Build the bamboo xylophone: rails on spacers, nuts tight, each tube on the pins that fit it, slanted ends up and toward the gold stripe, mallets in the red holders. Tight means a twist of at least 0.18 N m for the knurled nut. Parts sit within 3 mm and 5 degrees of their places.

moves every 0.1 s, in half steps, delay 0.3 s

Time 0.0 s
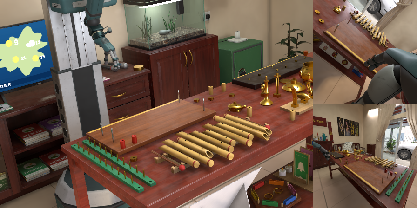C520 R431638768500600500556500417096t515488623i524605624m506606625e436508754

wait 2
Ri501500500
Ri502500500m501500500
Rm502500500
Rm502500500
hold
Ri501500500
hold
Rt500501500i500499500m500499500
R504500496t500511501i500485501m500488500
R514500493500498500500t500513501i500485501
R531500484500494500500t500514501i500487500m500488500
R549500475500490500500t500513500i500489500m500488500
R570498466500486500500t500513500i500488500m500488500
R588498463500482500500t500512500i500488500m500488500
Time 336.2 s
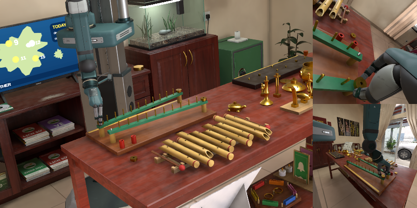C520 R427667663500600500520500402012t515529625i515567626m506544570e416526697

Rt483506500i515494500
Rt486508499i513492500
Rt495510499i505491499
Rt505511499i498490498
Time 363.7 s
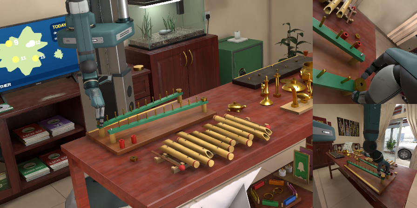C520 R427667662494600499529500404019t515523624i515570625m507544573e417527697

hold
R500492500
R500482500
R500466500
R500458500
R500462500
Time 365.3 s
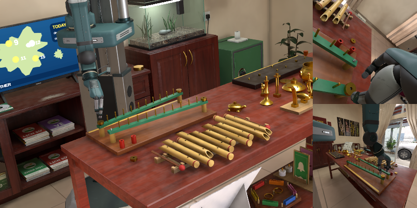C520 R427658662494600499529500404025t515519625i515575627m506543577e416518702

Ri506513497m502544516
Rm502527501
Rm502512499
hold
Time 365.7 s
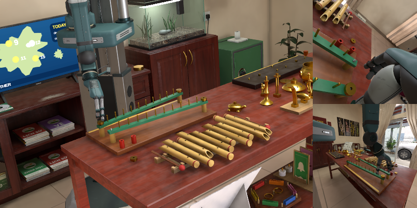C520 R427658662494600499529500404093t515490624i522603625m504594626e416518702

R500496500t500513501i500490500m501488500
R500490500500498502500t500515501i500488501m500488500
R500484502498494504500t500514501i500488500m500488500
R500488502496490506500t500511500i500489500m500488500
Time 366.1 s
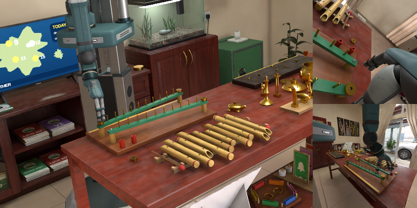C520 R427658662494600499529500404096t515491624i524602625m506603625e416518702

R502494502493484510500t500512500i500489500m500488500
R502500504493476516500t500511500i500489500m500488500
R504500504491472518500t500510500i500489500m500488500
R504500506491472518500t500505500i500493500m500497500
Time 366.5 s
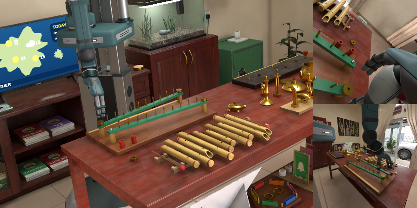C520 R427656663490599495535499406061t515509625i524585626m506585625e416516703

R504506506491476518500i500498499m500498499
R502518504493480514500i500497500m500497500
R502526502495488510500t500504500i500496500m500495500
R500526500498494504500t500501499i501500500m500500501
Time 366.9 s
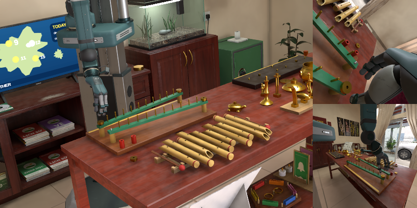C520 R427656663479597486553499415044t515518625i524575625m506577625e418517703

R500520500t500506499i500498500m500499500
Rt500501500i500499500
Rt500504500i500496500m500497499
R500500500t500500501i500499500m500499500
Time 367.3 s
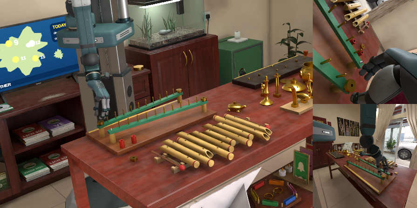C520 R427661663476595483558500418038t515520624i524574625m506574626e419522700

Rm500499500
R500502500t500499500
R500506500
R500514500502500500500
R500524500
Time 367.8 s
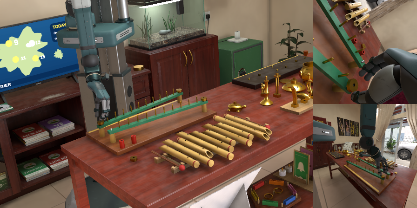C520 R427661663476596483558500418035t515522625i524571625m506572625e419522700

R500526502
R500522502
R500514500
hold
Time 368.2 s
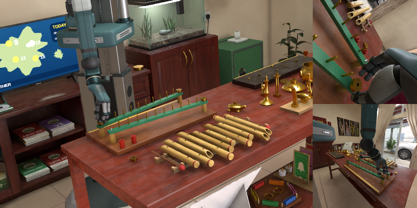C520 R427666664476596484558501418035t515522624i524571625m506572625e420526698

hold
hold
Rt500510500i500490500m500491500
Rt500503500i500498500m500499500
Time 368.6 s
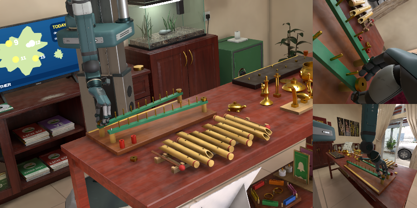C520 R428667663476596483558500418035t515522624i524571625m506572625e420528697

Rt501514497i499493498m500494498
Rt500504500i500499500m500495500
Rt500498500i500501500m500496500
Rt501507498i500497499m500498499
Rt502521493i499491497m500493496
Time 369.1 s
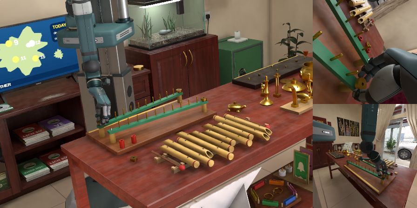C520 R427667664476596484558500418022t515529624i524566625m506567624e420528697

Rt502518494i499492498m500494497
Rt501517494m499493497
Rt502520493i498491498m499491497
Rt502524491i498489497m499489496
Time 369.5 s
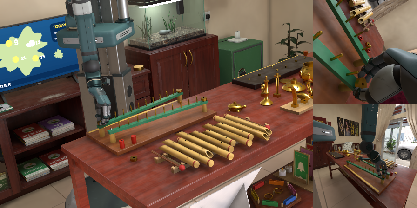C520 R427667664476596484558500418020t516530624i524564624m507566624e420528697

Rt503527489i498488496m500487495
Rt503528489i498488496
R500500498502504496500t504532487i498485495m500484494
R498498498507516490500t504534485i498484495m499483493
R496498496509524484500
R496498496509528482500
R496498496509530480500
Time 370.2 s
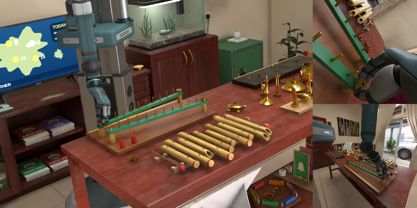C520 R428667664477596485556500417018t515531624i523563624m506565625e420528697

R496498496509530480500
R494498496507530480500t508534485
R494498496505530480500
R494498498505530480500t511534484
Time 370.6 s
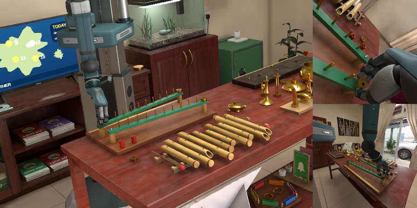C520 R428667664489599496536500407017t511531623i524562625m505564624e418527697

R492498498503530480500
R492498498503530480500
R492498498501530480500t515533485
R494500498501526482500
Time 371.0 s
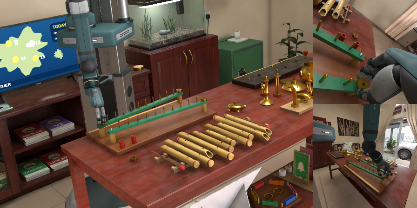C520 R428667664503600501516500401016t508532623i525562625m505564624e417527697

R494500500501520486500
R496500500501514490500t517532486m500485493
R496500500500512492500
R496500500500510494500t519531486
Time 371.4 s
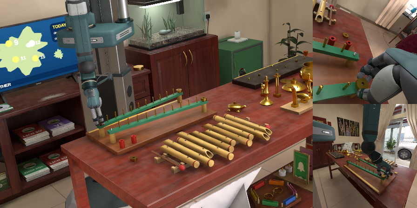C520 R427667663515599500499500400016t507532623i525562625m506564624e416528696

R496500500500510494500
R496500500498510492500
R496500500498510492500t520532485i496486494
R496500500498510492500
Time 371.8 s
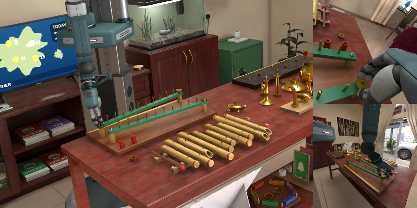C520 R427667663520598499492500400016t508532623i525562625m506565624e415528696

R498500500500510492500
R498500500498510492500t520534484i497483493m499484493
R498500500498510492500
R498500500498510494500t520535483
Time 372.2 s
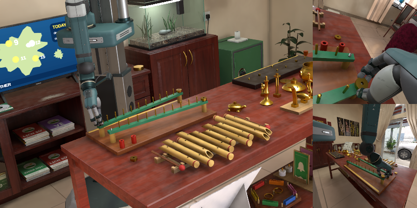C520 R427667663525597496486500401017t509532623i523563625m506565624e415529695

R498500498500506496500
hold
Rt521535483m499483493
R500500500500500500500
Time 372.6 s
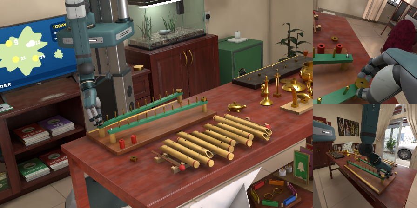C520 R427667663528596494480500402017t510532623i523563625m506565624e414530695

hold
hold
hold
hold
R502500500500500500500
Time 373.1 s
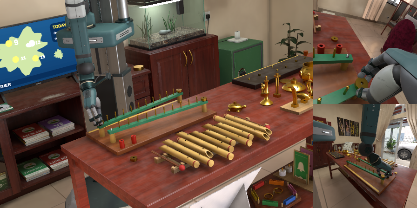C520 R427667664528596495481500402017t510532623i523564625m506565624e415530695

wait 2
R500500500
Rt515529488i498485494m499486494
Rt508511497i499494498m500494498
Rt500499500i500501500m500501500
Rt501497500i500503500m500503500
Rt501495500i500505500m500504500
Rt504492500i500507500m500507500
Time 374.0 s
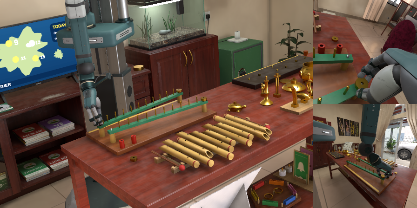C520 R427667663528596494481500402019t509531623i523564625m506566625e415530695

Rt506493501i500504500
Rt504496501m500501501
Rt503500501
hold
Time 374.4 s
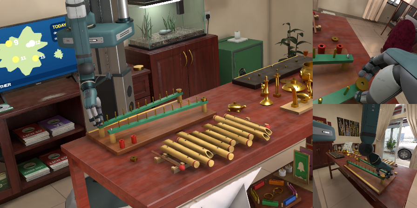C520 R427667663528596494481500402034t512523623i523571625m506573625e415530695

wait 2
R500500500500498502500
R500500500500494504500
R502500498499488510500
R502498498501480516500
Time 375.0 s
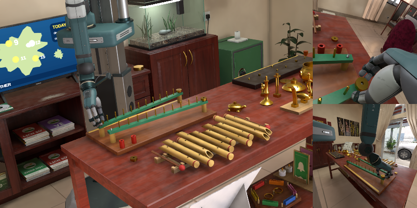C520 R427667664528596495481500402033t515523624i523571625m506571625e415530695

R502498500501474520500
R502498500499470522500
R504500500499468524500
R504500498499468524500
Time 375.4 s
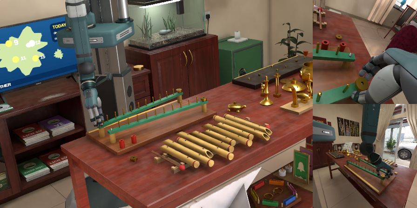C520 R427667663520598497492499400033t515523624i523571625m506571625e415529695

R504500500497468524500
R504500502497468522500
R504500502495468522500
R504500502493468522500
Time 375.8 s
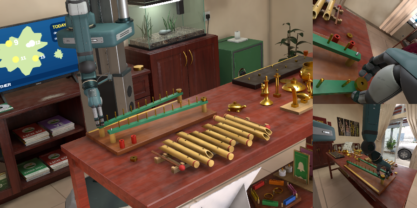C520 R427667663504600499514498401033t515523624i523571625m506571625e416527696

R504500504493468522500
R504500504493468522500
R502500502491472520500
R502502502493476516500
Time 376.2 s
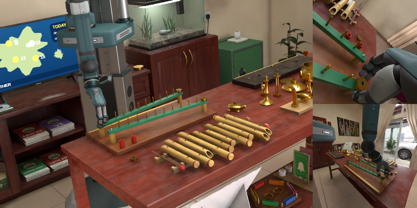C520 R427667664487599493540498408033t515523624i523571625m506571625e418527697

R502502502495484512500
R502500502498490508500
R500500500498494504500
hold
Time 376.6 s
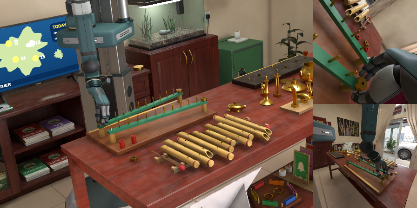C520 R427667664477596485555500417033t515523624i523571625m506571625e419528697

R500500500
hold
Rt500506500i500495500m500494500
Rt500503499i500498500m500498499
Rt501515497i500494499m500493498
Rt500504500i500496500m500495500
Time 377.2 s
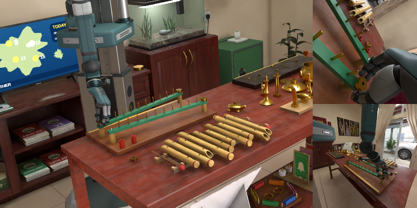C520 R427667664476596483557500418033t515523624i523571625m506571625e420528697

Rt500497501m500499501
Rt500506499i500498500m500497499
Rt502521492i499492497m500491495
Rt504533485i498485494m499485492
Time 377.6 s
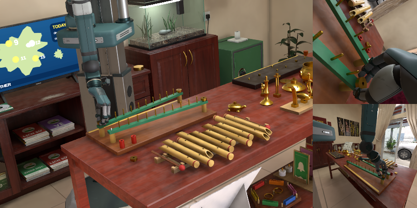C520 R427667664476596483557500418023t515528624i524566625m506566626e420528697

Rt503532486i498484494m499484493
Rt503531486i498483494m499483493
hold
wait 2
R498498498504512492500
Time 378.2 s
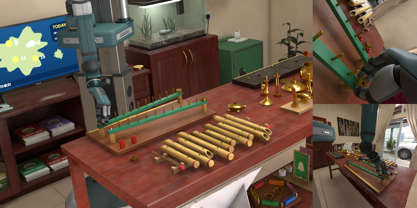C520 R427667664476596483557500418017t516532623i525564624m506565624e420528697

R498498496509524484500
R498498496511528481500
R496498496509528480500
R494498496509530480500
R494498498507530480500
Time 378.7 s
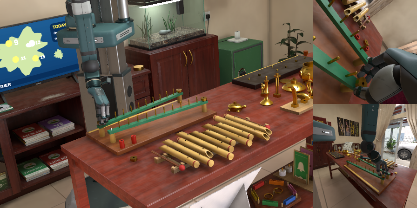C520 R427667664481598489549500413017t515532623i525563624m506565624e419527697

R494498498507530480500t507533485i497487495
R500500500498492506500
hold
R502498500498488508500
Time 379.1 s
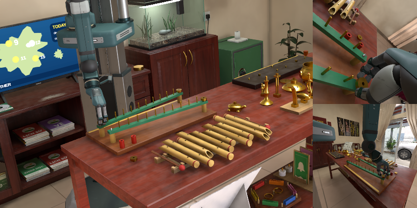C520 R428667664493600498530500405017t512532623i525562624m505565624e418527697

hold
Rt508532485i496485494
Rt505520493i497491497m501490496
Rt501504499i500498499m500498499
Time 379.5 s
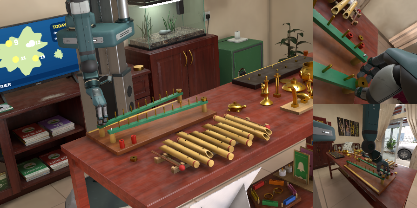C520 R427667664490599496536500407017t513532623i525562624m505565624e418527697

Rt500498500i501502500m500502500
R500500500t500497500i501504500m500503500
Rt501493500i500507500m500506500
Rt502493500i499507500m501507500
Ri498503501m501503501
Rt501498501i499501501m501499501
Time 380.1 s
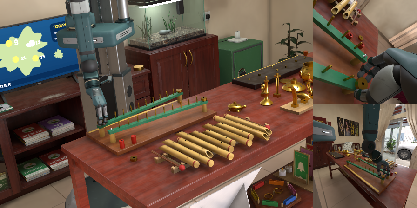C520 R428667664490599496536500407025t513527624i526567624m505569625e418527697

Ri499500501
hold
Rt501501500
hold
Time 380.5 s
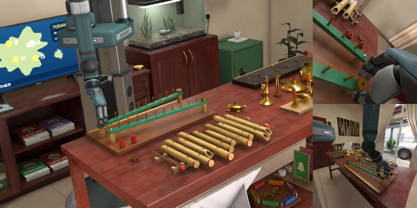C520 R428667664490599496536500407034t514522624i524570625m506571626e418527697

hold
R500492500t500499500i500502500m500502500
R500480500
R500466500i500501500
R500458502t500499500
R500462500
R500474500
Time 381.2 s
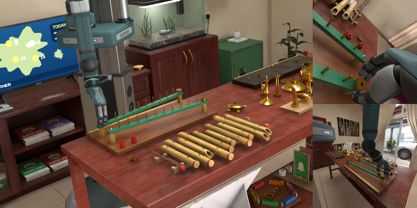C520 R428665664490599496536500407035t515522624i524572626m506572626e417523699

hold
R498496500
hold
hold
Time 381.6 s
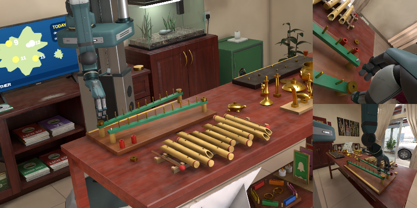C520 R428658664490599496536500407036t515522624i524572626m506572626e417518702

hold
Rt500496501i499505501m500496498
Rt500486502i497516502m499483487
Rt500475501i496523501m499473469
Rt501472498i495524498m500477460
Rt501480497i494518496m501489468
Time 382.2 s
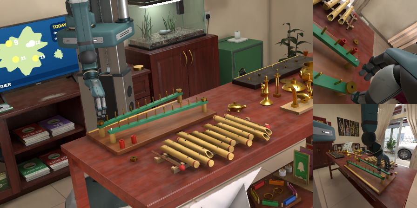C520 R427658664490599496536500407038t515519625i523575626m506570624e417518702

Rm501498480
Rt500496499
Rm500500495
R500498500t499509501i499494501m500500498
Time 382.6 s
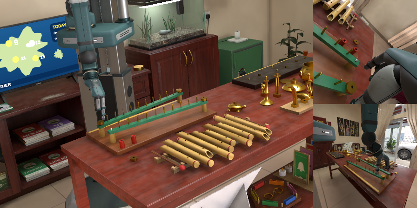C520 R427658664490599496536500407068t516490624i517603625m506543581e417518702

R502492496t500512501i500489501
R507486488t500514501i500486501
R518486467500500498500t500512500i500487500
R529492446500500496500t500512500i500487500
